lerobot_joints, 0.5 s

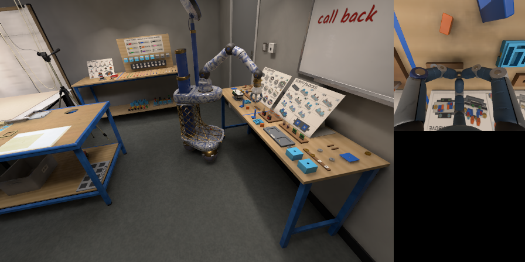R joints 11 45 -14 88 14 48 -114, 554 -183 763, 1 1 -100, 11 99 1, 12, tips 0 -14 132, 12 7 132, -12 7 132. Torso joints 430. Base. Camera 429 -1674 1392, -25 81 -53, 97 24 -9
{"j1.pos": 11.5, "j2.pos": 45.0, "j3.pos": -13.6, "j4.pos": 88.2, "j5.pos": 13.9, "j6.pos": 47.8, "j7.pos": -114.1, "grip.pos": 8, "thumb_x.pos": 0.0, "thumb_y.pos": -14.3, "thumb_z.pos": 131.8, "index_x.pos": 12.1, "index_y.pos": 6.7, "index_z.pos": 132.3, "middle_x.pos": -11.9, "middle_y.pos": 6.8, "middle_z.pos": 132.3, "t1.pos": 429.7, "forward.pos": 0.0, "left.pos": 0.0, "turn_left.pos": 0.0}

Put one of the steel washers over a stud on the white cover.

{"j1.pos": 1.2, "j2.pos": 26.5, "j3.pos": -15.3, "j4.pos": 111.0, "j5.pos": 10.1, "j6.pos": 43.5, "j7.pos": -104.8, "grip.pos": 0, "thumb_x.pos": 0.0, "thumb_y.pos": -11.4, "thumb_z.pos": 130.2, "index_x.pos": 8.2, "index_y.pos": 4.5, "index_z.pos": 130.0, "middle_x.pos": -7.9, "middle_y.pos": 4.5, "middle_z.pos": 129.7, "t1.pos": 429.7, "forward.pos": 0.0, "left.pos": 0.0, "turn_left.pos": 0.0}
